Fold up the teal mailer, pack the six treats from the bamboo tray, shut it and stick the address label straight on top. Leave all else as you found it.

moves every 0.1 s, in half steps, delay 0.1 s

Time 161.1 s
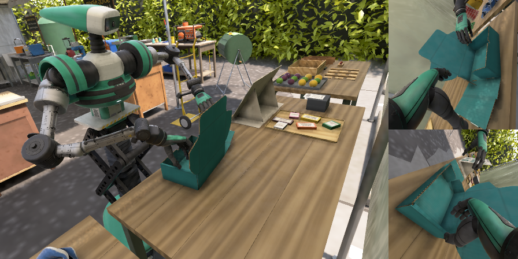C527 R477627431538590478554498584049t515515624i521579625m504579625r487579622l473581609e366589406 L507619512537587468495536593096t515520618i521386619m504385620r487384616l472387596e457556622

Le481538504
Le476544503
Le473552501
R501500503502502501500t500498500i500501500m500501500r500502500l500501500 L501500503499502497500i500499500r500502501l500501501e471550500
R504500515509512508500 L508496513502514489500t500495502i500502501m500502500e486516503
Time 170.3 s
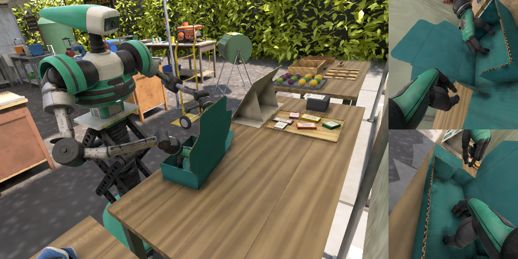C527 R481650449501600500585499552060t515510624i521585625m504584625r487585622l472588609e378600419 L519631488546585474499530595000t515464624i516443626m506456574r490460566l479461560e459596597

L466542479t500496500i501506499
Rm500499501 L461520472t500496500
Rt501498500 L464502461t500496500i500502500
Rm500500501 L472498452t500496500
L483500447t501489496i502511496m500500499r500500499l500500499
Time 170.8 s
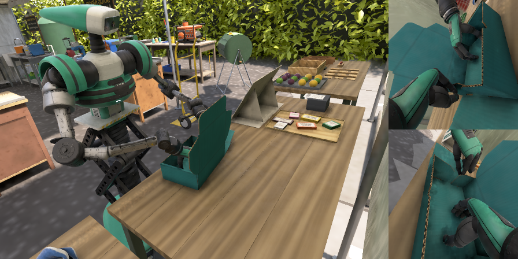C527 R481650449501600500585499552060t515510624i521585625m504584625r487585622l472589609e379600419 L509638479546585474499530595000t515460625i516447626m506456574r490460566l479461560e452605590

Rt501497500 L492502447t502484494i503518493m500500497r500500497l501500497
Rm499501501 L504504445t501493498i501508498
L516506444t501496499i500504499m500500497r500500497l501500497
Rm499502501 L517504456t500497499i499502499m500500497r500500497l500500498
Rt501496500 L510500478i500501500m500500498r499499498l500499499
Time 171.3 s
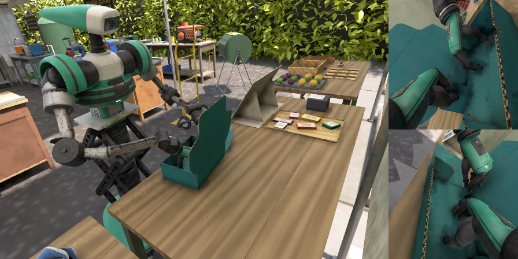C527 R481650449501600500585499552060t515510624i521585625m504584625r487585622l472589609e378600419 L510638465546585474499530595000t515460625i517449625m506456570r491460562l479461556e454609577

L498500506t500494498i500503499
Rm500503501 L489498534
Rt501495500 L489498553m500500499
L497498558
Rm499504501 L508500556
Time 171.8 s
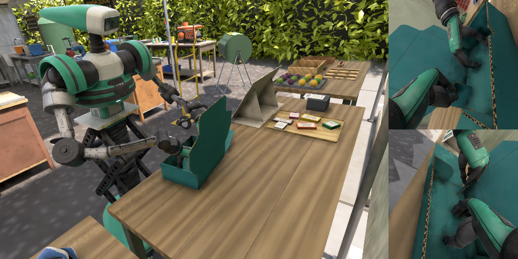C527 R481650449501600500585499552060t515510624i521585625m504584625r487585622l472589609e378600419 L508638473546585474499530595000t514459624i517448626m506456569r490459561l479460555e452608583

Rt501494500 L517500553t501496498l500500499
L524488543
Rm499505501 L528464531
Rt501493500 L525438517
L518420502
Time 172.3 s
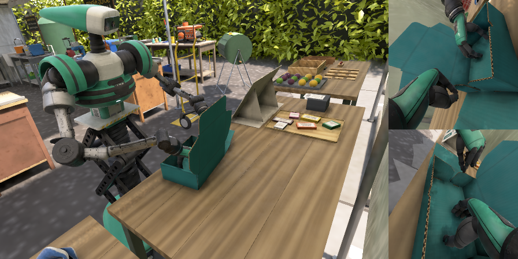C527 R481650449501600500585499552060t515510624i521585625m504584625r487585622l472589609e378600419 L514630485546585473499530595000t514460624i517448626m506456568r490459561l478460555e456599596

Rm500506501 L512432496
L505468496
Rt501492500
Rm499506501
Rm499507501 Li501503499
hold
Ri500500501
hold
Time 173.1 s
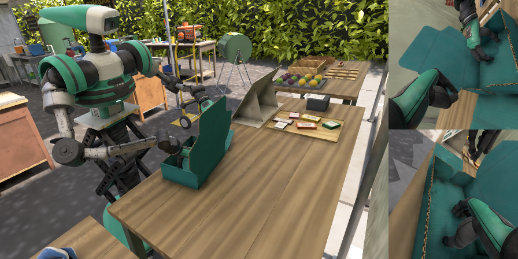C527 R480650449501600500585499552064t515507624i521586625m504585625r487585622l472589609e378600419 L515621485546585474499530595000t515459624i517448626m506456568r490459561l478460555e459597596

hold
Rt501497500i500499500m500505501
Rt500498500m500504501
Rt500499501m500503501
L502500501500502500500t500497499
Rt500500501 L503496524501514496500t500499499i500501499m500500501r500500501l501500501
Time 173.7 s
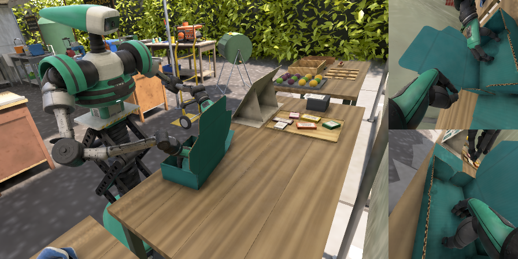C527 R480650449501600501585499552067t516505625i521586626m504587625r487585622l472589609e378600419 L515621485546585473499530595000t515459624i517448626m506456568r490459561l478460555e459596596

Rt500501500m501502501 L504492551502526489500t500503500i500496500m500500504r500500502l501501503
L504488563502530487500t500508500i499490500m500500506r500501505l500501504e509420569
Rt499502499 L505488564501532488500t500506501i499493501r500501503l500501504e503422560
Rm500501501 L506488562501532488500t500507500i498492500r500500502l500500502
Rt499503499 L508486563501532488500i499496500r500500501
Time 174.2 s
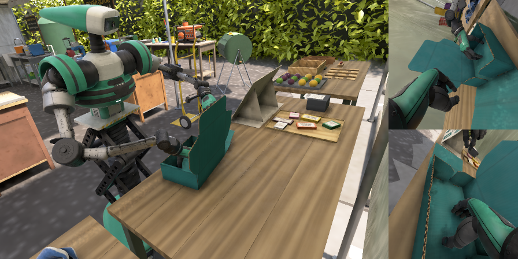C527 R480650449501600501585499552067t516505624i521586626m504587625r487585622l472589609e378600419 L515618499546581463525528593003t514466624i517440626m506456574r490460565l478461559e461581610

Rt499504500 L506488562502532487500t500505500i499495500
Rm501500501 L506488562502532487500
Rt499505500i499498499 L507488560501532488500t500504501i499496500
Rt499506500m501499501 L507492558502530489500
L510504550503522492500t501504500i500495500
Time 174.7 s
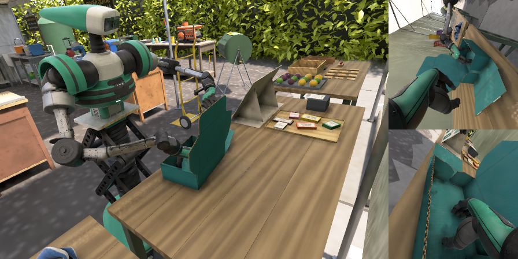C527 R480650448502600501585498552066t516505624i520584625m504588625r487585622l472589609e378600419 L517614516543575449557522579013t514473624i515433626m506456574r490460566l478461560e455573618

Rt498507500i500501500m500498501 L512516539501514496500t501501500i500498500
Rt498507501 L514526533t501505500i500494500
Rt498508501i501501501m500497502 L514532529501502498500t500502500i500498500
Rm500496502 L515536524t500506500i500494500
Rt498509500 L516536523t500502500i500498500
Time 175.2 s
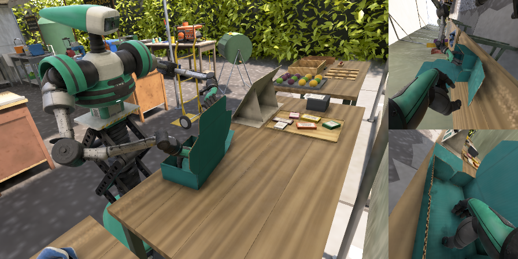C527 R480650449501600500585499552066t515506625i521585625m504588625r487585622l472589609e378600418 L519619525541574446562520576020t515477624i515428626m506456574r490460566l478461560e453576618

L516534523502500501500t500506500i500494500e501508496
Rm501496501 L516534523t500502500i500499500e502506497
Rt499508500 L516534523t500507500i500494500
Rm501495500 L515536524t500502500i500499500
L515534524t500507500i500494500
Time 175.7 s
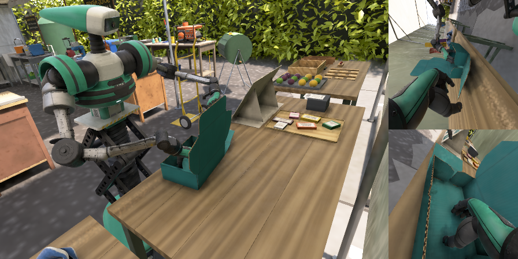C527 R480650449502600501585498552064t515508625i521585626m504587626r487585622l472589609e378601418 L523628532541574447562520576030t515484624i515422626m506456574r490460566l478461560e452580617

L515534524t500502500i500499499
Rm500494500 L516534523t500506500i500494499
Rt499508500 L514532522t500505500
L509520511
Rm500494500
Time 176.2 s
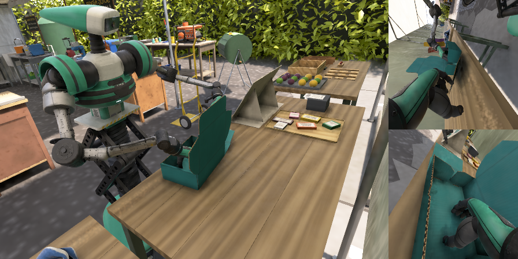C527 R480650449501600500585499552063t514508625i521585626m504587625r487585622l472589609e378601418 L527637538541574447562520575041t515491624i515415625m506456574r490460566l478461560e452585614

Ri500500499m500494500 L501502498
hold
Rt500507499
Lt500502500i500497501m500500504r500500501
Ri500500501 Lt500508500i502490501m499499520r500502512l501502505
Rm501495501 Lt500515500i504487501m498478542r498487541l501500525
Lt500517498i505484498m498445543r497458553l497476545
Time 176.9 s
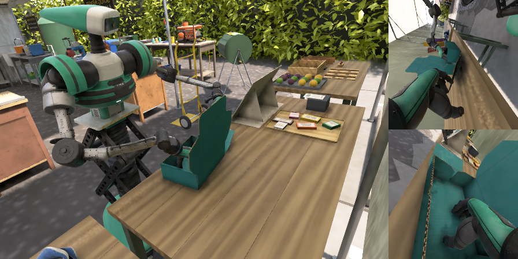C527 R480650449501600500585499552061t514509624i521585625m504585625r487585622l472589609e378601418 L527637538541574447562520576050t515497625i516407626m506457589r490462575l479463563e452585614

Rt501505501 Li504490498m499447527r497436538l492441538
Lm500466507r500454514l493438515
Rm500496501 Lm500484500r501477500l496464497
Rt501504501i500501500 Lt500501500r500489498l500488495
Rt501503500m500497500 Ll500494497
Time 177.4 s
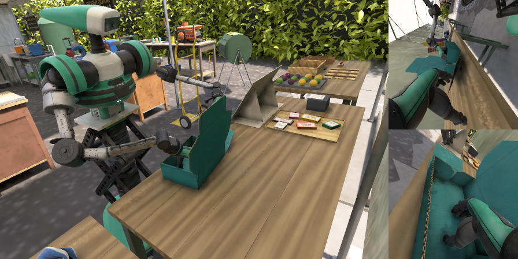C527 R480650449501600500585499552060t514510624i521585626m504584625r487585622l472589609e378601418 L527637538541574447562520576096t515511623i521395624m504399626r488401623l472401605e452585614

Lm500498500r500495499
Rt501502500
Rm500498500
Rt501501500
Lt500498501i500502501m500503500r500503500l500502501
L501504496
Rt502500501m500499501 L498508492498502499500t500495501i500504501m500504500r500504500l500503501
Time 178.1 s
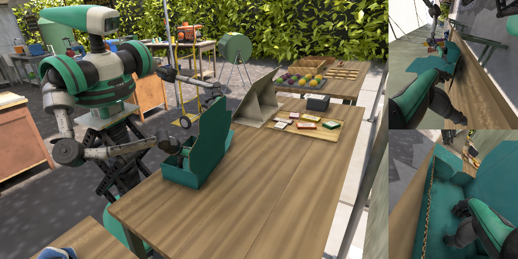C527 R481650449501600501585499552060t514510624i521586626m504584625r487585622l472589609e378601418 L527637538541574447562520576096t515511623i521396625m504395626r488395622l472397603e452585614

Ri499500500 L498508492t500494502i500502501m500499500r500503500l500502501
Rt502499501 L498508492499502502500t500485503i500506502m500502500r500505500l500503502
L498508492t500497500i500504500m500504500
Rt502498500 L498506492498500499500t500499499r500505500l501504502
Rm500500501 L497506491498502499500t500502499i500501499m500504500
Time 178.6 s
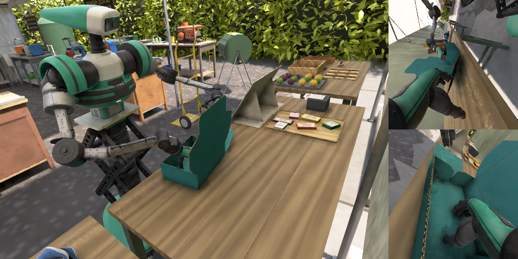C527 R481650449501600500585499552060t515510625i520586626m504584625r487585622l472589609e379600418 L526639536540574445563521574084t515500626i521402627m504399626r488401621l472400605e452586612

Ri500500499m500501500 L497508491497502501500t500498500i500503500m500505500r500505500l500503501
Rt502497500 L498508492t500497500i500504500
Ri501500500 L498508492i500504500m500505500r500505500l500501501
Rm499501501 L498508492498502499500t500498500i500503500m500505500l500504502
Rt503496500m499502501 L497508491t500497500i500503500m500505500r500505500l500506503
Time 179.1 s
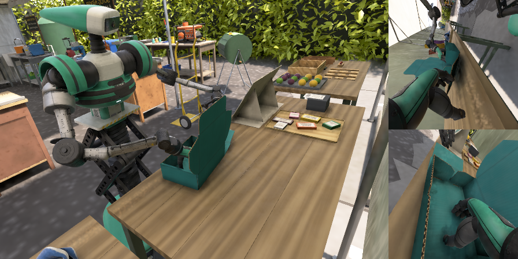C527 R481650449500600500585500552060t515510624i521585625m504584625r487585622l472589609e379600418 L525641534540572444564522573077t515499625i521408626m504406625r488408621l472404607e452589611

L497508491i500504500m500505500l500502501
L497508491499502502500t500497500m500505500r500505500l500504501
Rt503495500m499503501 L497506491497502501500t500497500i500504500m500505500l500505501
L497506491t500493500i500504500m500505500r500505500l500506501e502500497
L495506487499502502500t500492500i500504500m500505500l500504500e502500497
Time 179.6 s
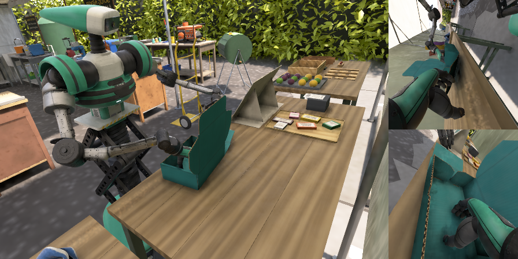C527 R481650449501600500585499552060t515510624i521585625m504584625r487585622l472589609e379600419 L523643532539571441565523572066t515495625i521413626m504415626r488415621l472413609e451590610

Rt503494500 L493504478498504503500t500497500i500504500m500504500r500504500l500503500e506506492
Rm499504501 L488498461497506505500t500498500i500504500e507510486
L484492446493506510500t500495499i500502499m500501500e511514481
Ri501502501 L483490443490504518500t501487498i500503499m500499500
Rm500506502 L488490453486504524500t501487498i500503499
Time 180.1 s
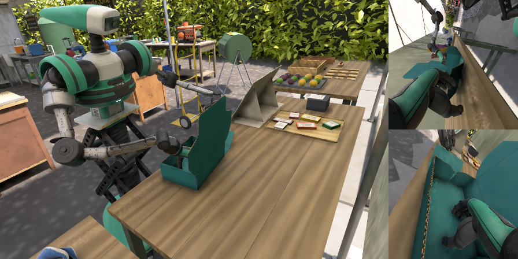C527 R480650448501600500585499552063t516506624i520584625m503583625r487585622l472589609e378600419 L521642525533570437567529568050t515488625i521423625m504423625r488419621l472417610e453592607

Rt501498501 L493490464484502528500t500495500i500499501
L497490472484500530500t499506501i500495501m500496501r500499500
Ri501502500m500506501 L499490473484500530500t499510501i500494500m500495501
Rt500498500 L497492472483500532500i500496500
L496492473482500531500i500497500m500496501
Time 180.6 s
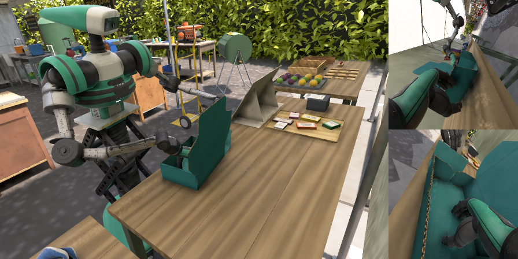C527 R480650448501600500585499552063t517507625i521585626m504584625r487585622l472589609e378600418 L517638516512565425556558560049t515485624i521421625m504421625r488419621l472417610e457598597

Rt499499500i501502500m501507501 L498490474482500531500t500502500m500496501l500499500
L499490473483500532500
L500486468487500530500t500504500i500497500m501495500r500497500l501497500
Rt498499500 L500480457491502528500e512504475
L501476448497504522500t500504500i500497500m500495500r500496500l500497500
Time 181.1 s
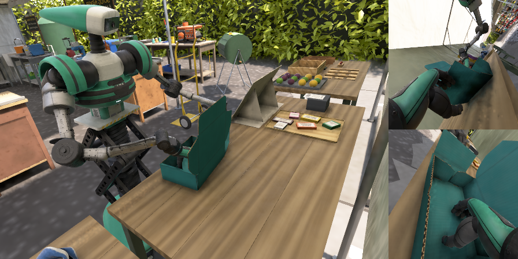C527 R480650448501600500586499552063t517507625i521585626m504585625r487585622l472589609e378600418 L515634508494554416536579549058t515489624i521417625m504416625r488417621l472414610e459602588

L504478447502510508500t500504500i500495500r500496500l500497500
Rt497500499 L504482452502516494500i500494500r500496500l500497499
Ri500502499 L501486460500520483500t501503500i500493500m500499500r500497500l500497499
L499490466500522476500t501503500i500493500m500498500r500497500l500497499
Rt497500500m500506501 L501490467499524473500t500504500i500493500m500497500r500497500l500495498
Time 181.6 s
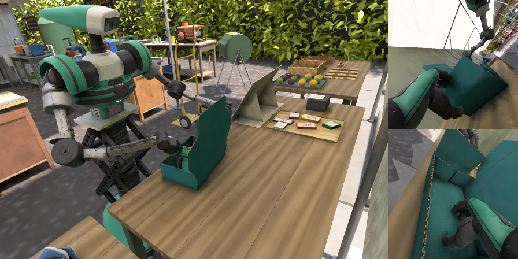C527 R480650448501600501586499552064t516507624i521585625m504586625r487585622l472589609e378601418 L515629496484554417541580544066t515493624i521413625m504412625r488412621l473412610e465600580

Rt496501500i500500501 L501492474500520478500m500498500l500497499
Ri500499500m500506501 L502496487501510488500
Ri500498500 Li500498499
Rt496502500 L501502498i500499499
hold
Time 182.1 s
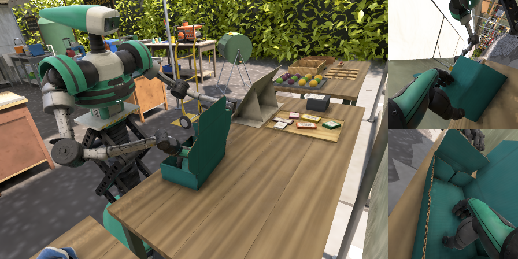C527 R480650448501600500586499552065t516507624i521587625m504586625r487585622l472589609e378601418 L514627491482556419559572537074t515497624i521407625m504409625r488409621l473408608e470598574

Ri500498501 L498504492502500501500t500499500i500501500r500501500l500501500
Rt496503501 L486510474503500502500i500504501m500501500
Ri500497501 L476516457504500505500t500498500i500504501r500502500l500501501
L472520452506500506500t501491501i500507501m500502500
Rm500503501 L474518453508498503500t501481499i500510500m500505499r500503500l500503501
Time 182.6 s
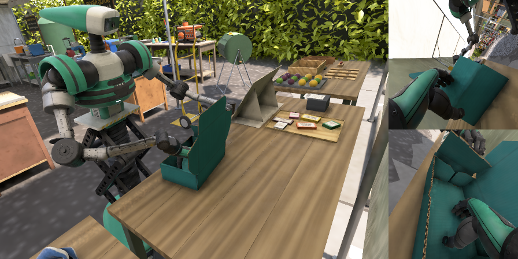C527 R480650449501600501586499552065t515507625i521586626m504588625r487585622l472589609e378601418 L510629485480557420557573539071t515496624i520409625m504410625r488410621l472408608e468600571

Rt497504500 L476516457513496499500t502469496i500517499m500509499e493504503
Ri500498500 L480516465517494497500t502470493i500519498m500511498r500505500l500503500e497500512
Rm500502501 L491514477519492493500t499512501i501499500m500502501l499501500
Rt498505499m500502501 L492512483519492489500t500513501i501498500m500501501r500506500l499501499
L494512484522492486500t501516502r500504500l500504499
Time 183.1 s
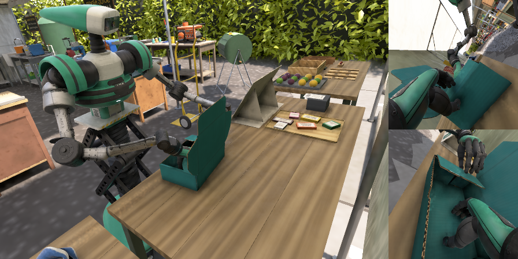C527 R480650448501600500586499552064t513506625i520584626m504587625r487585622l472589609e378600418 L506633478487568428557565551045t515480624i521421625m504419625r488416621l473417611e467600575

Rt500505499i502500499m500501501 L498514489524490485500t500504500m500499500r500501500l499498499
Rt500505500i502500499 L500512493524488482500t500490500i500505500m500501500r500505500l499497498
Rt500505500m500499501 L501512496525488478500t500488499r500506500l499502499
Ri500501500 L502510494524488475500l500505499
Rt501506501i499501501m501498502 L502510494524486475500i500506500m500501500l500505500
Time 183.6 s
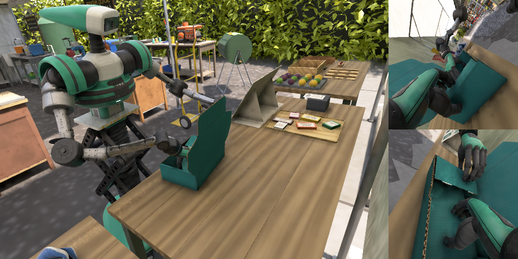C527 R480650448502600501585498552065t513507624i522584625m504588625r487585622l472589609e378600418 L505636477504582443560544567049t515483624i521419625m504420625r488423622l472418610e467598581

Rt502506501 L501512496521486473500t501495500m500501500r500501500l500503500
Rt502507501 L501512496517486471500i500505500m500502500r500502500
Rm500497501 L499514497513486470500t500496500i500505500l500502500
Rt502507500 L499516497510486468500t500496500i500505500m500503500r500502500l500502500
L501518498503486466500t500495500r500502500l500503500
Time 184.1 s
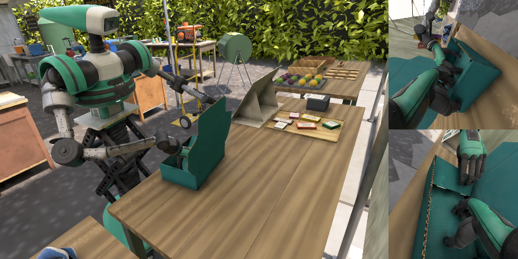C527 R480650448502600500585498552065t513507624i521585626m504588626r487585622l472589609e378600418 L506639476536585462557512582040t515478624i521424625m504422625r488426622l472424609e468594588

Rt503508500m500496501 L502518501496490466500t501495499i500504499m500503499r500503500l500503500
L503522502494492467500t501494499i500505500m500503500r500503500l500503500
L503520502493494471500t501493499i500506500m500503500
Rt503507500i500501499 L503512502497496483500t501493499i500506499r500502500
Rm501495500 Lt501491498i500507498m500503499r500502500l500502500
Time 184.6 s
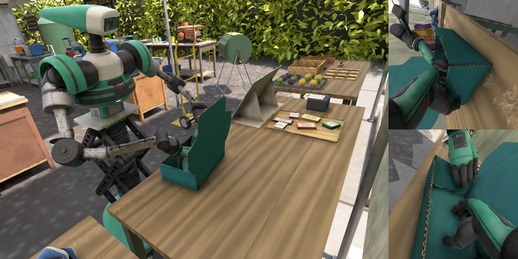C527 R480650448502600500585498552063t514508624i521585626m504587626r487585622l472589609e378600418 L507642477562569463551501586031t515473624i521429625m504427625r488430621l472428609e462596592

Ri500501500 Lt501491498i500507498m500504499r500503500l500503500
Rt503506500 L504504498t501490498i500507499
Rm500495500 Lt502490498i499507499
Ri500499500 Lt502489497i499508499m500502500
Rm500494500 Lt502487497i499509498m500502500r500501500l500501500
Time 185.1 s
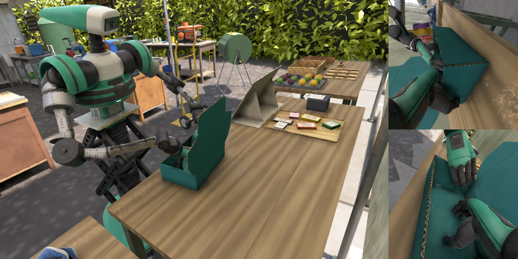C527 R481650448501600500585499552064t515508624i521586625m504587625r487585622l472589609e378600418 L507642477563569463551500586024t514470623i521431625m504431624r488433621l472431609e462597592

Rm500494501 Lt502486496m500503500l500502500
Lt503485496i500508498r500502500
Rt503507501 Lt503483495i500509498m500503499l500502500
L502506497t503483495r500502500
L512514501500502500500t503481494i500511497m500502499
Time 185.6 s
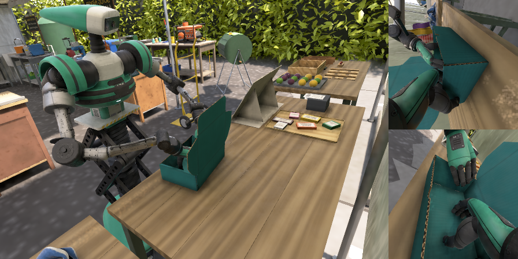C527 R481650449501600500585499552063t515508624i521585625m504586625r487585622l472589609e378600419 L508642478563569464550500586019t515468623i521434624m504435624r488435621l472433610e462596592

Rt504506500 L518518505t503481494i500512497m500502500l501501500
Rm501494500 L517518504t503481493i500514496m500503500
L516518501502500501500t503481493i499516495
Rt504504500 L514518500t503481493i499517495m500504499
Rt504503500 Lt503478491i500515496
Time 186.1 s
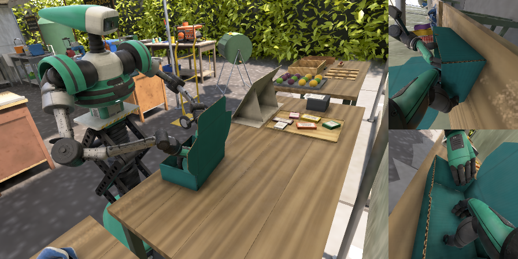C527 R480650448501600500585499552060t514511625i521585625m504585625r487585622l472589609e378600418 L508643478562568461552501586017t514466623i520433625m504435624r488436621l473435610e463595593

Rt504502500 Lt504477491i500515496
Rt504502500 Lt504476490i500516496
Rt504501500m500497500
Rt505501500 Lt504474489i500517495m500505499
hold
Rt505501500i500501500m500498500 Lt505473487i500519494m501506498
Rt505500500 L513518499
Rt505500501m500499501 Lt505471486i499520494
hold
Rt505499501 Lt505470485i499521493m500507497
Rm501500500 Lt505469484i500522493m500508497
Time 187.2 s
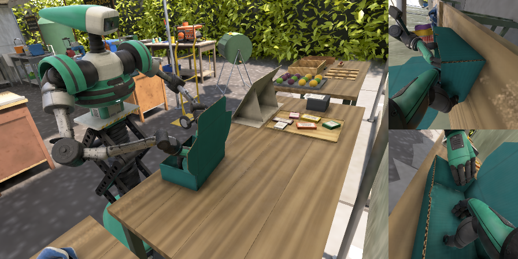C527 R480650448501600500585499552060t514510624i521586625m504583625r487585622l472589609e379600419 L508643478562568461552501586016t514464622i520432625m504434624r488436621l473435610e463595593

Rt506499500 L513516499t506468484
Rt506498500m500501500 L513510499
L511504498
Rm500501501 L509498497
Rt506497501m500502501 L509496497
Rm500503501 L508496496
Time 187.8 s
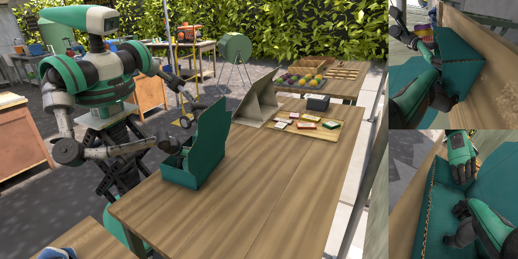C527 R480650448501600500585499553060t515509624i521585625m504583625r487585622l472589609e379600418 L509642478562569462552501586015t515463622i521432625m504435624r488436621l473435610e463595593

hold
Rm500504501
Rt505497500
Rt505496500i500500501m500505501
Rm499505501
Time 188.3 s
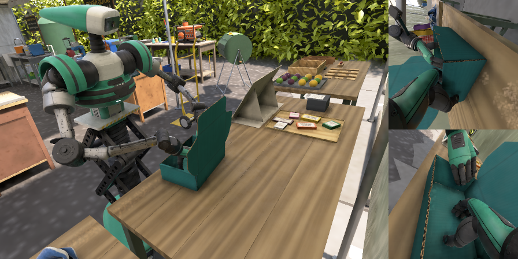C527 R481650448501600500585499553060t515509625i521585625m504583625r487585622l472589609e379600418 L509642478562569462552500586015t516463622i521432625m504435624r488436621l473435610e464595593

Rm499506501
Rt504497500 L507498497t503469484
hold
Rt503497500i500501500
hold
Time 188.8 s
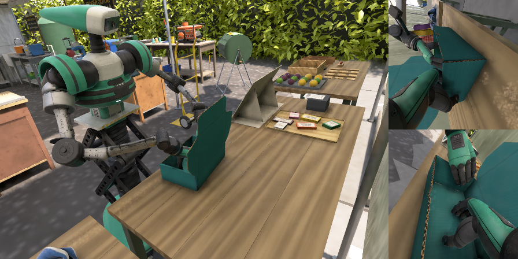C527 R481650448501600501585499552063t516508625i521585626m504586625r487585622l472589609e378600418 L509642478562569462552500586015t515463622i521432625m504435624r488436621l473435610e463595593

L505498496
L503498495
Rt502497500 L502498494502500501500
Ri501502500 L500498493
Ri501502500m500503501 L498498492t502471485i499519494m500506498
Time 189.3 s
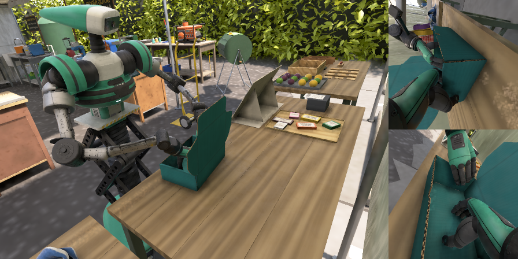C527 R481650448501600501585499552063t516508625i521585626m504586625r487585622l472589609e378600418 L509642478562569463552500586014t515463622i521434625m504436623r488436621l473435610e464595593

Ri501502499 L498498492t502475488i500516495m500505499
L497498491501500503500t501488495i500507498m500502499
Rt501498500m500503501 L497500491t500499500i500499500m500499500
L497500491t500499500i500498500r500499500l500499500
Ri499499501 L496500492502500501500i500498500
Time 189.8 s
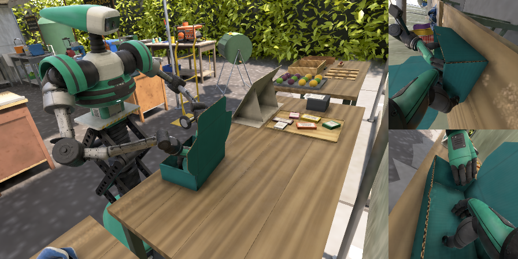C527 R481650448501600500585499552064t516507624i522586625m504586625r487585622l472589609e378600418 L508642478561570463552500586018t515467623i521434625m504436623r488436621l473435610e464595592

Rm501503501 L496502492t501497499i500499500m500498500r500498500l500498500
Rm501502501 L496502492t501497498i500499500m500498500r500498500l500498500
Rt501499500i500499500 L494506494504502508500t501497498i500497500m500496500r500496500l500496500
Rt500499500 L495512497509502516500t501494498m500499500r500497500l500497500
L493518500511500519500t502494498i500497500r500497500l500497500
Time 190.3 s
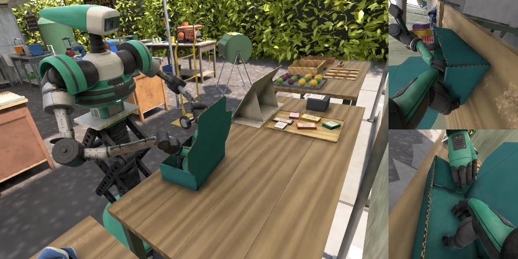C527 R481650448501600500585499552064t516507624i521586625m504586625r487585622l472589609e378600418 L507643477557574465552500585029t513473624i521428625m504432624r488432621l473430610e465595590

L491520499513500521500t503495498i500498500r500497500l500497500
L491520499513500523500t503499499i500498500m500499501l500497500
L493518500512500522500t503501501m500497502r500501500l500501500
Ri499498500 L494514501509500516500t502502501i500504500
Rt499500500 L501506503t501502501i500505500r500503500l500503500
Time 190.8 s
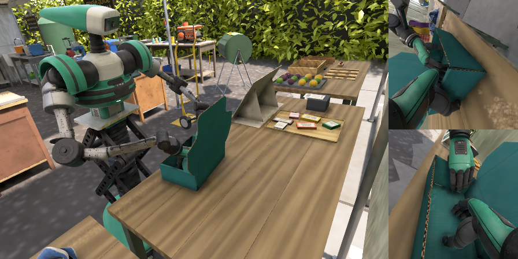C527 R481650448501600500585499552064t516507624i521586625m504586625r487585622l472589609e378600419 L504648478543586474552500585035t515477624i521426625m504429626r488431621l473429610e467596586

L504504505t500498500i500501500m500501500
Rm500501501 L506502506t501481496i500506499m500505499
L507500504t503467489i500515496m500509497
L507500504t504463483i500520494m501512495
Rm501501501 Lt504468485
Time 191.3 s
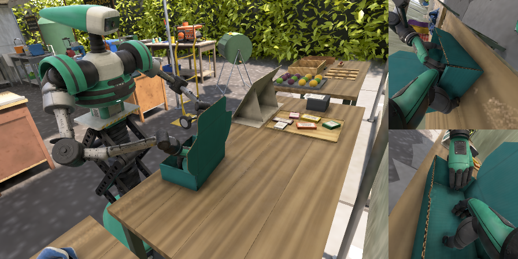C527 R481650449501600500585499552064t515507624i521586625m504586625r487585622l472589609e378600419 L505648479543587474552500586022t516468623i521430625m504432625r488433621l473431610e467595587

Rm501501501 L503498499t504469485i499520494m500514496r500503500l500503500
Rt499501501 L501496498r500504500l500504500
L501496498t503471486i499517495m500512497r500505500l500505500
Rt499502501i500499500 Lt503473487m501509498r500505500l500505500
Rt499502500 L501494496i500513496m501509497
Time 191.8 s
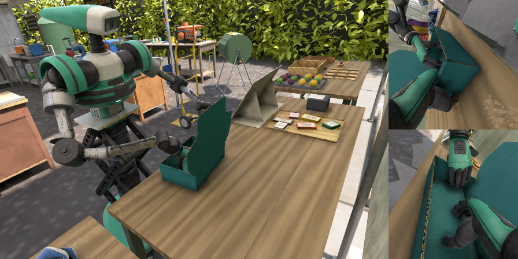C527 R481650448501600500585499552064t515507625i521585625m504585625r487585622l472589609e378600418 L506649481543587475552499586004t516459621i520441623m504440623r488437621l472435610e467595587

Rt499503500 L502494497t503472485i500514495m500511496r500504500l500503500
Ri501500500 Lt503471484i500515494m500512495r500506498l500503500
Li500516494
Lt503470484r500506498
Rt498503500
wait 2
Rt498504499 Lt502472486i500513495m501509497
L504498498498500499500t501479491i500509497m501507498r501504498
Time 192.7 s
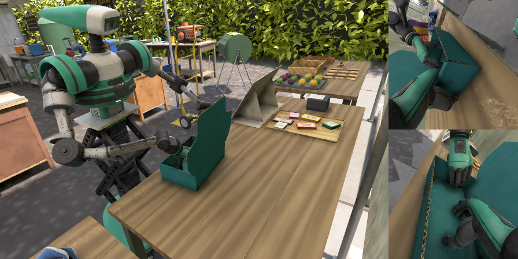C527 R480650448501600500586499552064t515507624i521585625m504586625r487585622l472589609e378600418 L506648480542587475552500585004t516460622i521441624m504441624r487441622l472440610e467595587

L507496497494500491500t499486494i500505498m500505498
Rt498504500 L511494495488498482500t499489496i500503499m500504498r501503499
L514492493484498477500t498492497i500502499m500505498r500502499
Rm501501502 L516490491485498476500t497494498i500501500l501502499
Rt498504501 L516494491485500476500t496495498m500504498r500502499
